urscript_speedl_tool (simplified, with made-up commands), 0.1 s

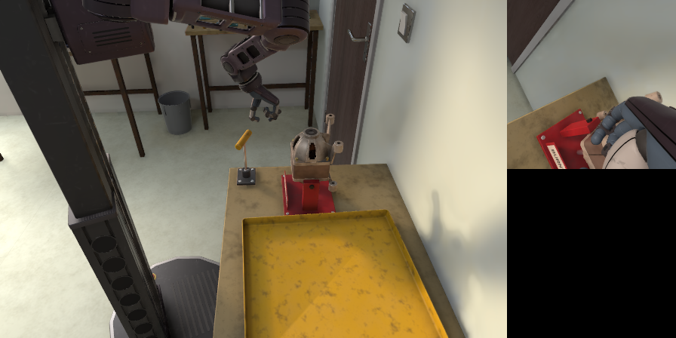R 8 549 902, -11 96 -24, 95 17 26, 16, tips 14 18 91, 14 57 92, 5 37 63, -8 34 56, -17 32 50. Base. Camera 767, -3 62 78, 100 4 0

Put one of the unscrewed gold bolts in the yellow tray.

speedl(in_tool([-0.042, 0.054, 0.001, -0.30, -0.43, -0.43]), a=5)
rq_move(209)
set_thumb([-0.001, -0.027, -0.011])
set_index([0.002, -0.012, 0.000])
set_middle([0.000, 0.000, 0.000])
set_ring([0.000, 0.000, 0.000])
set_little([0.005, 0.002, -0.013])
set_base([0.000, 0.000, 0.00])
